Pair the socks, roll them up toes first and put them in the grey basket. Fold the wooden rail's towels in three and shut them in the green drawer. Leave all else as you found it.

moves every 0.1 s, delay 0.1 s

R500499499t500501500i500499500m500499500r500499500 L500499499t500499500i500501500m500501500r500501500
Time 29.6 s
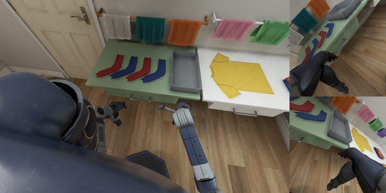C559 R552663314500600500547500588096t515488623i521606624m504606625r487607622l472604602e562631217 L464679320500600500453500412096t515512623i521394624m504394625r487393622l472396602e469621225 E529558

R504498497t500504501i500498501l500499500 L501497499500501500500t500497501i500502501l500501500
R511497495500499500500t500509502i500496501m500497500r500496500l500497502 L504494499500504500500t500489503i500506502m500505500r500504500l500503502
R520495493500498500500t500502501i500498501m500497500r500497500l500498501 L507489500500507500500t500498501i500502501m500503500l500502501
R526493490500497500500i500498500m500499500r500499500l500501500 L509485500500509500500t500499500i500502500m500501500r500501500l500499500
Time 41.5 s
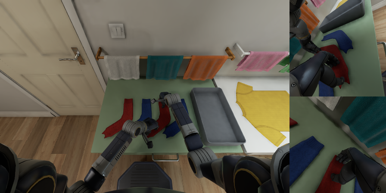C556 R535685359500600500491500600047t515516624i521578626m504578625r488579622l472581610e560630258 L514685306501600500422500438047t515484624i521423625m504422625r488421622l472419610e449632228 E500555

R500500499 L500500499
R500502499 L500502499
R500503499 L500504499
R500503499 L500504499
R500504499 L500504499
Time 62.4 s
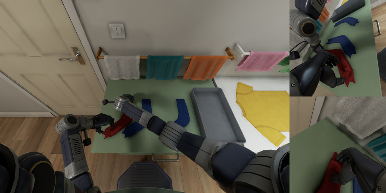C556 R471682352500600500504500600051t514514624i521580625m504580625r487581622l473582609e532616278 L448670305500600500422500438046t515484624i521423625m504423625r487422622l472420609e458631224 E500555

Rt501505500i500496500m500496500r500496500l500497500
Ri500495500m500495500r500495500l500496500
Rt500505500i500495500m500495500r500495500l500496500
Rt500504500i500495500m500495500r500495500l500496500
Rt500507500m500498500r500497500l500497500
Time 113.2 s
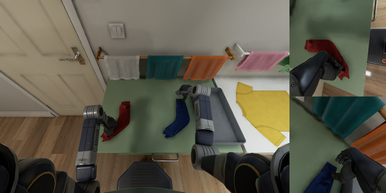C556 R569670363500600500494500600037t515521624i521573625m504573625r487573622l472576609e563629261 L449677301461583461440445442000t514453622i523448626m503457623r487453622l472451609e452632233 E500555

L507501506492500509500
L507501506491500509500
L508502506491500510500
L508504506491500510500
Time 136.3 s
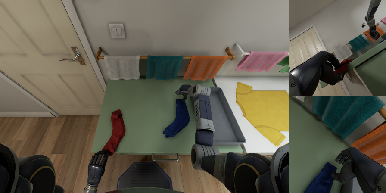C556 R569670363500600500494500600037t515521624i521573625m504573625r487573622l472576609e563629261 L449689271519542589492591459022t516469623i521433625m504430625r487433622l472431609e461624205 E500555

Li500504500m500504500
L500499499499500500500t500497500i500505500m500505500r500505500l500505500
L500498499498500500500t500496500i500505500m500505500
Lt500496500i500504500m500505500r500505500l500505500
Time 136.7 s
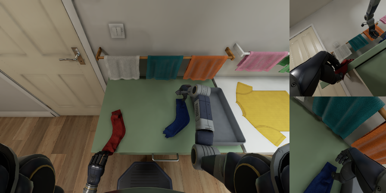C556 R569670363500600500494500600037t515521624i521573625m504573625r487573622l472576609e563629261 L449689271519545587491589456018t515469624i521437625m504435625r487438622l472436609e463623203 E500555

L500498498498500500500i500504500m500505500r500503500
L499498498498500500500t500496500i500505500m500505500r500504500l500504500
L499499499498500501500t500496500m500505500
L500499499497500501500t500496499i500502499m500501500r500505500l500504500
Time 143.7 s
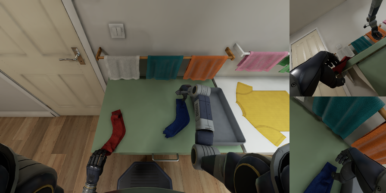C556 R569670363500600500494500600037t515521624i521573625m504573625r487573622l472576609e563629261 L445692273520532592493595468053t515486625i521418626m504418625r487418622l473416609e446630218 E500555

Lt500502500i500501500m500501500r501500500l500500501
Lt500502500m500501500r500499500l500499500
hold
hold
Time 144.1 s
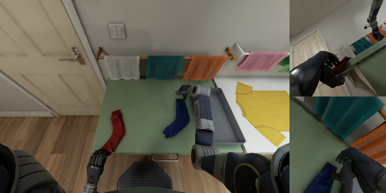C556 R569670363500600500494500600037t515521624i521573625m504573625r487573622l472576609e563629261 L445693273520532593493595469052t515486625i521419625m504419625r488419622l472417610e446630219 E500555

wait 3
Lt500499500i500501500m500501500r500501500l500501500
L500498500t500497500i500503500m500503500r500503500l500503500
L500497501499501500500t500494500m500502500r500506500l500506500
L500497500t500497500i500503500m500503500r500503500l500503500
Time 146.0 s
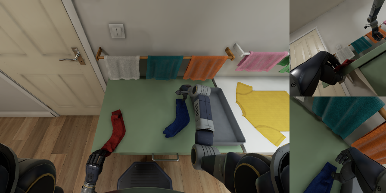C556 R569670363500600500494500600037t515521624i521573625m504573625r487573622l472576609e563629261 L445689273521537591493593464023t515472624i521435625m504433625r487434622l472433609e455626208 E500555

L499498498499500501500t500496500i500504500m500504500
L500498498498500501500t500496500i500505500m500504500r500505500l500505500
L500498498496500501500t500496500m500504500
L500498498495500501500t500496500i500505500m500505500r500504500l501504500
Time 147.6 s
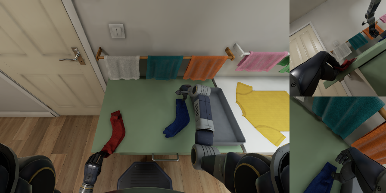C556 R569670364500600500494500600037t515521624i521573625m504573625r487573622l472576609e563629261 L445688272520547586490588454000t511452621i523447625m504442626r487450622l472448609e460622200 E500555

Li496517492r500501500l500501500
hold
hold
Li501519491
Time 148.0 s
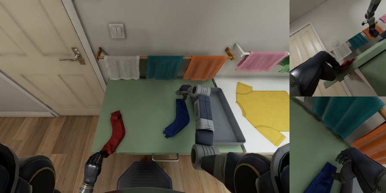C556 R569670364500600500494500600037t515521624i521573625m504573625r487573622l472576609e563629261 L445688272520547586490588454000t508452620i518446625m503441626r487451622l472449609e460622200 E500555

hold
L500498499498500501500
L500496500495501502500
L501495501492502502500e513490487
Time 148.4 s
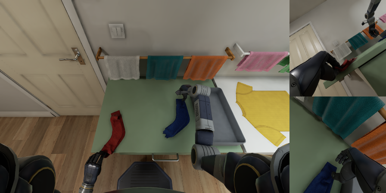C556 R569670363500600500494500600037t515521624i521573625m504573625r487573622l472576609e563629261 L445687272519549585489587453000t508452620i520447625m504441626r487451622l472449609e461621199 E500555

L501493501489502503500e515487484
L501491502486502504500
L501491503485502504500
L501492503485502504500
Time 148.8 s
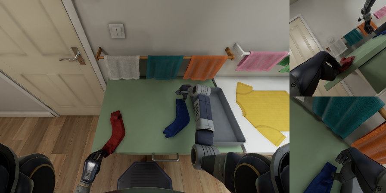C556 R569670363500600500494500600037t515521624i521573625m504573625r487573622l472576609e563629261 L446685272519563575484578439000t508452620i520448625m504441626r487451622l472449609e466615192 E500555

L501492502485503504500
L501492503486503505500
L501492503486502506500
L502492503485502505500
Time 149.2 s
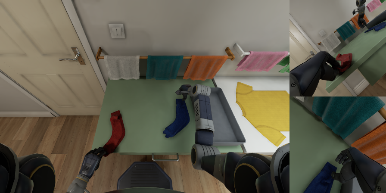C556 R569670364500600500494500600037t515521624i521573625m504573625r487573622l472576609e563629262 L446682274517582555476558422000t508452620i520448625m504441627r487451622l472449609e466606182 E500555

L502493503485503505500e478486484
L501494503485503505500
L501495503485502505500
L502495504485502505500
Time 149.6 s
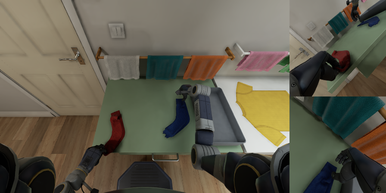C556 R569670364500600500494500600037t515521624i521573625m504573625r487573622l472576609e563629262 L447679274512593534468536412000t508452620i520448625m504441627r487451622l472449609e454600176 E500555

L503495505486503505500
L503495505486503506500
L503496505486502506500
L503497505486502507500
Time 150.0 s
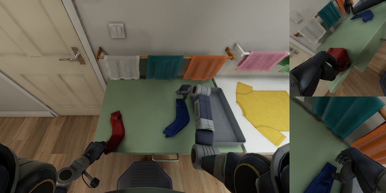C556 R569670364500600500494500600037t515521624i521573625m504573625r487573622l472576609e563629262 L448678276506599515463516409000t508452620i520448625m504441627r487451622l472449609e443600176 E500555

L502497504485502507500
L502498504485502507500
L502498505485502507500
L502499505486502507500
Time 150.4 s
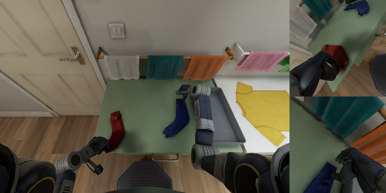C556 R569670364500600500494500600037t515521624i521573625m504573625r487573622l472576609e563629261 L448677278495599490459489409000t508452620i520448625m504441627r487451622l472449609e448612187 E500555

L501499504487502506500
L502499503489502505500
L502499503492502504500
L501499501495501502500
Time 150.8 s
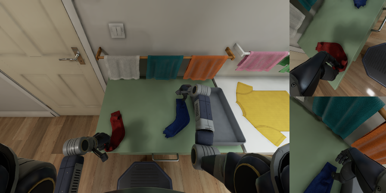C556 R569670363500600500494500600037t515521624i521573625m504573625r487573622l472576609e563629261 L449676279486595472459469414000t508451620i520448625m504441627r487451622l472449609e447620196 E500555

hold
hold
hold
hold
hold
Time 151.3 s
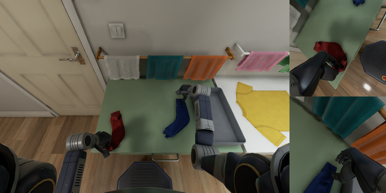C556 R569670363500600500494500600037t515521624i521573625m504573625r487573622l472576609e563629261 L449676279485594469459466416000t508451620i520448625m504441627r487451622l472449609e447621198 E500555

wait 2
L501500500497501501500
L503500502495502503500
L505500504492503505500
L506500505490504506500
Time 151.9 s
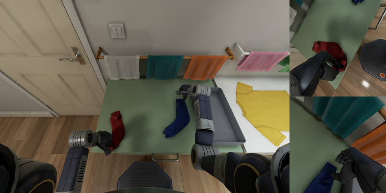C556 R569670363500600500494500600037t515521624i521573625m504573625r487573622l472576609e563629261 L450676280480591463458458420000t508451620i520448625m504441627r487451622l472449609e447624203 E500555

L506500505489504507500
L507500505488504507500
L507500506487504507500
L507501507487504507500
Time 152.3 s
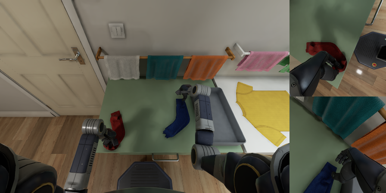C556 R569670363500600500494500600037t515521624i521573625m504573625r487573622l472576609e563629261 L452676282470582451458442430000t508451620i520448625m504441627r487451622l472449609e447628213 E500555

L507502507487502508500
L507503506487501508500
L507504506488500508500
L506504506490500507500
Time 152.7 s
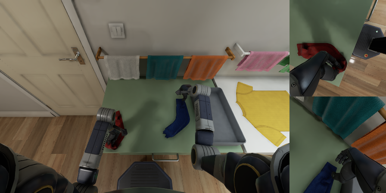C556 R569670363500600500494500600037t515521624i521573625m504573625r487573622l472576609e563629261 L455676285459566436464425445000t508451620i520448625m504441627r487451622l472449609e450632228 E500555

L505504505492500505500
L504503503494500504500
L502501501497500502500
hold
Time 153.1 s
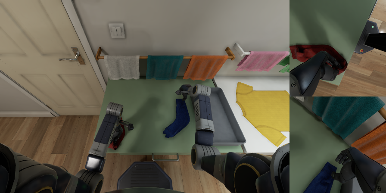C556 R569670363500600500494500600037t515521624i521573625m504573625r487573622l472576609e563629261 L457677286455554429471416454000t508451620i520448625m504441627r487451622l472449609e453632238 E500555

hold
L501502502
L503504505502500499500t510477488i499517492
L503502504t509484493i499512495m501511495r500498500l500498500
L501500500501500499500t508501501i500501499m500505497r500493500l500495500
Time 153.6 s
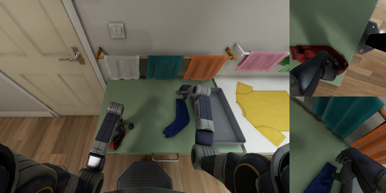C556 R569670363500600500494500600037t515521624i521573625m504573625r487573622l472576609e563629261 L457678288455556430470417453000t508451620i521448625m504441627r487451622l472449609e453632239 E500555

L499498498501500499500t507513504i500493500m500501498r501494499l500493500
L498497497502500499500t507515505i501493501r500492500l499493500
L499497497t509520505i500488501m500497499r500491500l500493500
L499496498501500499500t503511502i500493501m500496500r500494500l500493500
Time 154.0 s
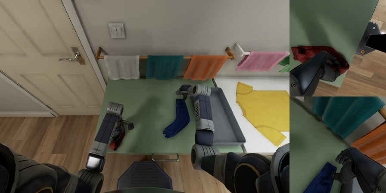C556 R569670363500600500494500600037t515521624i521573625m504573625r487573622l472576609e563629261 L457678288456558431469418451006t514463624i521442625m504441625r488442622l472441609e453632238 E500555

L499496499501500499500t500507500i500494500m500494500r500493500l500492500
L500496499502500499500t499501499i500498500m500497500r500497500l500495500
L501496500504500498500t499503499i500496500m500495500r500494500l501494500
L502495502506500496500r500497500
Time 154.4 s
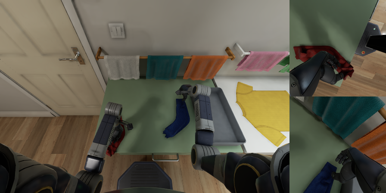C556 R569670363500600500494500600037t515521624i521573625m504573625r487573622l472576609e563629261 L457676288457560432468420450021t516472625i521435625m504436625r488435622l472434609e452632237 E500555

L503495504507500496500t499506500i500495500m500494500r500494500l500494500
L504495505507500496500t500504500m500496500r500497500
L503495505506500496500t500506500i500494500m500494500r500494500l500494500
L502495504506500495500t500503500i500496500m500497500r500496500l500497500
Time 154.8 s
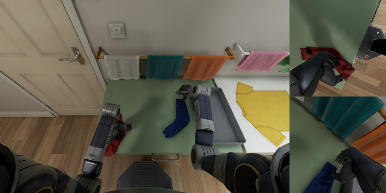C556 R569670363500600500494500600037t515521624i521573625m504573625r487573622l472576609e563629261 L459675290460568439463427442031t515476624i521430625m504430625r488430622l472427609e452632234 E500555

L501494502508500494500t500505500i500495500m500495500r500495500l500495500
L499494499510500494500
L498495496511500493500t500505500i500496500m500496500r500496500l500496500
L497494495512500492500i500497500m500497500r500497500l500497500
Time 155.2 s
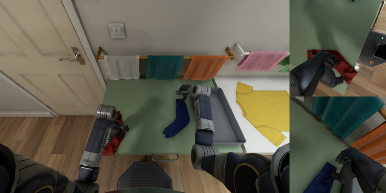C556 R569670363500600500494500600037t515521624i521573625m504573625r487573622l472576609e563629261 L460673291466578448458438434042t515481624i521425626m504424625r487424622l472422609e450632229 E500555

L497494494512500492500t500504500i500496500m500496500r500496500l500496500
L496495494512500492500t500504500i500497500r500496500
L496495494513499492500t500504500i500497500m500497500r500496500l500497500
L496496493513499492500t500504500i500497500m500497500r500497500l500497500
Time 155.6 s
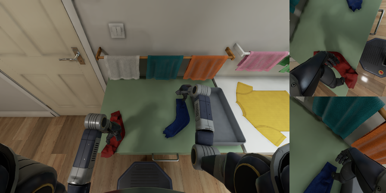C556 R569670363500600500494500600037t515521624i521573625m504573625r487573622l472576609e563629261 L459671290476590463451456424051t515486624i521420626m504420625r487420622l472418609e447629216 E500555

L496497492512500492500i500497500m500497500r500498500
L496499493512501492500t500503500i500497500m500497500r500498500l500497500
L495500493513500492500r500498500
L495500492513500492500t500502500i500498500m500498500r500498500
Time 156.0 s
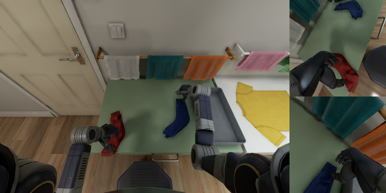C556 R569670363500600500494500600037t515521624i521573625m504573625r487573622l472576609e563629261 L458670288488598482447478418058t515490624i521417626m504417625r487417622l472414609e446623202 E500555

L495501490512500492500
L494501490512500492500t500502500i500498500m500498500r500498500l501499500
L494502491512500492500
L495503492511500493500l500499500
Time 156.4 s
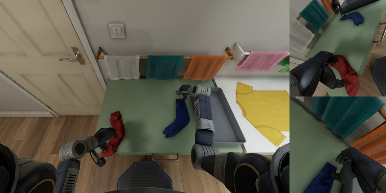C556 R569670363500600500494500600037t515521624i521573625m504573625r487573622l472576609e563629261 L456670286500600501446501416062t515492624i521415626m504415625r487414622l472412609e446614188 E500555

L496502493508500494500r500499500e491485487
L497502494506500496500e492489491
L498501496e496494495
hold
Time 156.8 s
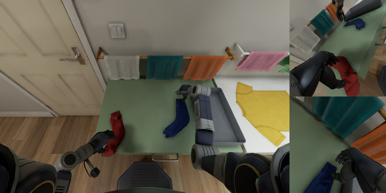C556 R569670364500600500494500600037t515521624i521573625m504573625r487573622l472576609e563629262 L454671283509599514447517417064t515493624i521414626m504414625r487413622l472411609e443607182 E500555

hold
hold
L497500495502498499500t500502500i500498500m500498500r500498500l500498499
L492500491504497498500t500504500i500496500m500496500r500496500l500497499
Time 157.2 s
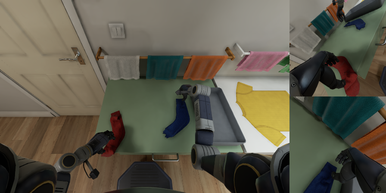C556 R569670363500600500494500600037t515521624i521573625m504573625r487573622l472576609e563629261 L454672283509598515447518417064t515493624i521414626m504414625r487413622l472411609e443607182 E500555

L488501486505495497500t500505500i500495500m500495500r500496500l500496499
L486501483506494496500r500497500
L486502482506493496500t500505500i500495500m500495500r500495500l500496498
L487503484507492496500r500496500
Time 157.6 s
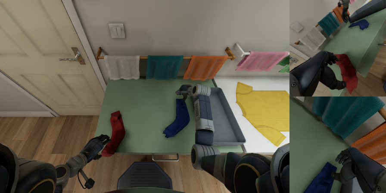C556 R569670363500600500494500600037t515521624i521573625m504573625r487573622l472576609e563629262 L449672277513596524455527415074t515498624i521409626m504409625r487408622l472408608e445600177 E500555

L490505485509493495500t500506500i500494500m500494500r500494500l500493497
L493507487511495495500i500497500m500496500l500494498
L495512489513496495500t500506500i500494500m500493500r500493500l500493497
L495517490514496495500i499497500m500496500r500496500
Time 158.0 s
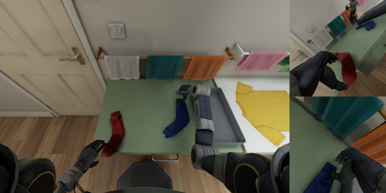C556 R569670364500600500494500600037t515521624i521573625m504573625r487573622l472576609e563629262 L445675272516591539466542416087t515504624i522402626m504402625r487402622l472402606e456599175 E500555

L496520491514496495500t501506499i500494499m500493500r500493500l500495497
L497521492514497495500i500497499m500496500r500496500
L498520495514497495500t500504499i500496499m501496500r500496500l499496498e500522520
L498519497514497495500l499496498
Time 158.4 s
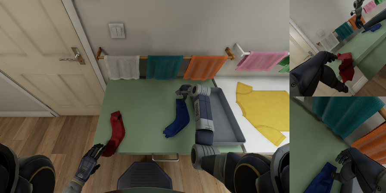C556 R569670364500600500494500600037t515521624i521573625m504573625r487573622l472576609e563629262 L444684269520576561476565428096t515511623i521396625m504395625r487394622l473399604e463609185 E500555

L498518498514498495500
L499517498514498495500m500499500
L500515499514497495500
L501511502514498496500
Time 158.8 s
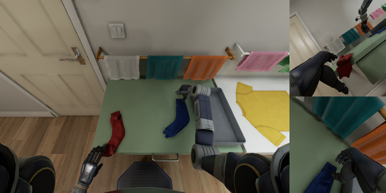C556 R569670364500600500494500600037t515521624i521573625m504573625r487573622l472576609e563629262 L443690269522559578484581443096t515512623i521394624m504394625r487393622l472396602e460620197 E500555

L503506510512499496500
L505502517510500496500t500499500r500501500l500501501
L505501515509500497500t500495502i500503501m500502500
L504500510507500498500t500497501m500503500r500503500l500502501
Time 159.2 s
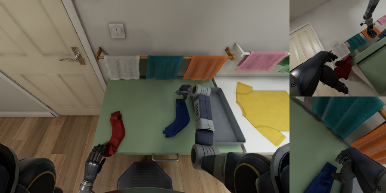C556 R569670364500600500494500600037t515521624i521573625m504573625r487573622l472576609e563629261 L445691276524543587489590458096t515511623i521395625m504394625r487394622l472397603e455626209 E500555

L502499505504500499500t501491502m500502500r500504500l500502501
Lt501484503i500505502m500503501r500505500l500503502
L500499498t500497500i500505500m500505500r500504500l500501501
L500498498t500500499i500503500r500504500l500503502
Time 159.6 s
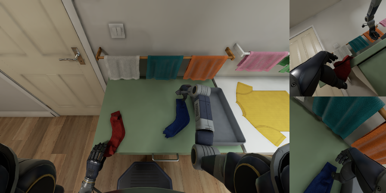C556 R569670363500600500494500600037t515521624i521573625m504573625r487573622l472576609e563629261 L445691277524540589490592462083t515498626i521402627m504398626r487400622l472399604e455627211 E500555

L500498498501500500500i500504499m500504500r500504500
L500498498t500499499i500503498m500505500r500504500l500504502
L499498499t500497500i500504498r500504500
L499498498t500496500i500506499m500508500r500504500l501506502
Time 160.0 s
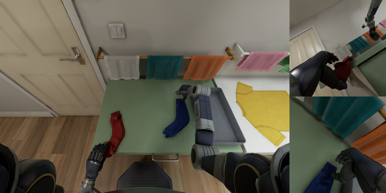C556 R569670363500600500494500600037t515521624i521573625m504573625r487573622l472576609e563629261 L445690277524539589490592462080t515501625i521408626m504404626r487404622l472403606e455627211 E500555

L499498497501500499500t500496500i500504500m500505500r500504500l501504502
L499498496t500496500i500505500m500508500r500508500l500506502
L499498496t500496500i500504500r500504500l500506502
L499498496t500496500i500504500m500505500r500504500l500507501
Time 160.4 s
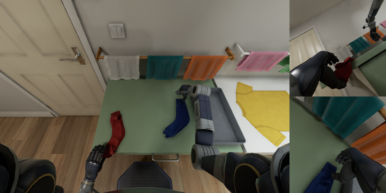C556 R569670363500600500494500600037t515521624i521573625m504573625r487573622l472576609e563629261 L445689276525538589491592463068t515496625i521413625m504412626r487411622l472409608e455627210 E500555

L499498496501500500500i500503500m500505500r500505500
Lt500497500
L500499498t500496500
Lt500498500i500502500r500504500l500503500
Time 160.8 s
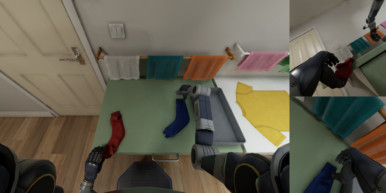C556 R569670363500600500494500600037t515521624i521573625m504573625r487573622l472576609e563629261 L444689275525537589491593464060t515492625i521417625m504417626r487416622l472415609e455627210 E500555

L500500499t500492500i500505500m500503500r500507500l500506500
Lt500499500i501500500m499500500r500500499l500499500
Lt500499500i501500500m499500500r500499500l500498500
L500499498i500499500r500497500
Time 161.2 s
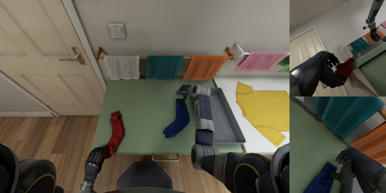C556 R569670363500600500494500600037t515521624i521573625m504573625r487573622l472576609e563629261 L444689275525537589491593464053t515487625i521419625m504419626r487420621l472417609e455627210 E500555

L501499497500501500500r500502500l500503500e497498495
L501498496500503500500t500495500i499503500m500502500r500506500l500506500e496498495
L501498495500503501500t500497500i500503500m500504500r500503500l500503500e497498496
L501498495500503501500t500494499i500503499m500502499r500504500l500504500
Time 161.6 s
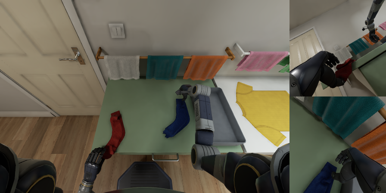C556 R569670363500600500494500600037t515521624i521573625m504573625r487573622l472576609e563629261 L445688273527538589489593464050t515485625i521421625m504420626r487423622l472421609e453626208 E500555

L501498495500503500500t501484497i500509499m501505499r500504500l500504500
L501498496500503500500t500499500i500501500m500501500
L500498497t500492499i500505500m500504500r500504500l500504500
L500499497t499503501i500502500r500502500l500501500
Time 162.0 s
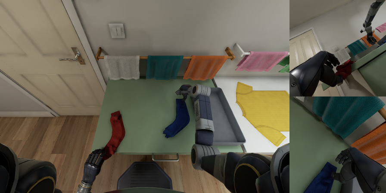C556 R569670363500600500494500600037t515521624i521573625m504573625r487573622l472576609e563629261 L445687272530538587487592464038t516478624i521426625m504423625r487427622l472425609e452626207 E500555

L500499496t499498500i500504500m500505500r500503500l500503500
Lt499500501i500503501m500504501
L500499498499500500500t500497500i500503500m500504500r500504500l500504500
L499499498i500504500m500505500
